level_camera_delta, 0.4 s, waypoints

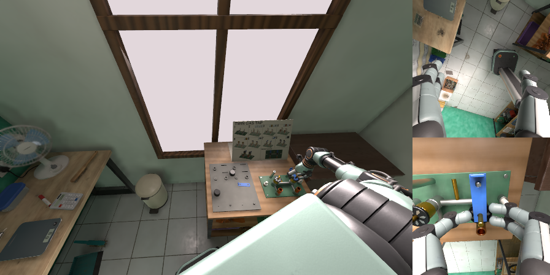R 547 774 410, 2 100 1, 100 -2 7, 26, tips 0 -23 129, 12 20 131, -12 20 131. L -554 340 26, 0 100 1, 90 -1 43, 126, tips 0 75 145, 12 -74 147, -12 -74 147. Base. Head -26 46. Camera 862, 0 72 70, 100 0 0

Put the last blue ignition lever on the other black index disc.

R501493500500500500503t500499500i500503500m500503500 L500500500500500500500 B500500500
